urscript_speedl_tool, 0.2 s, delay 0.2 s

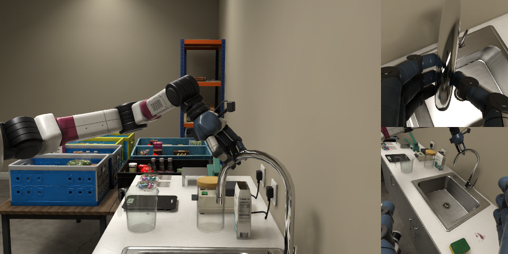R -445 82 595, 64 25 73, 77 -29 -57, 126, tips 0 -75 145, 23 74 147, 0 74 147, -23 74 147. L 115 227 1033, 58 77 -27, -48 5 -88, 15, tips 0 17 144, 23 -16 146, 0 -15 146, -23 -16 146. Camera 1464, 0 13 99, 100 -1 0

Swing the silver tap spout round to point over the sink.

speedl(in_tool([0.000, 0.000, 0.000, 0.00, 0.00, 0.00]), a=5) # right
rq_move(0) # right
set_thumb([0.000, 0.000, 0.000]) # right
set_index([0.000, 0.000, 0.000]) # right
set_middle([0.000, 0.000, 0.000]) # right
set_ring([0.000, 0.000, 0.000]) # right
speedl(in_tool([0.006, 0.121, 0.005, 0.17, 0.04, -0.59]), a=5) # left
rq_move(254) # left
set_thumb([0.000, 0.000, 0.000]) # left
set_index([0.000, 0.000, 0.000]) # left
set_middle([0.000, 0.000, 0.000]) # left
set_ring([0.000, 0.000, 0.000]) # left
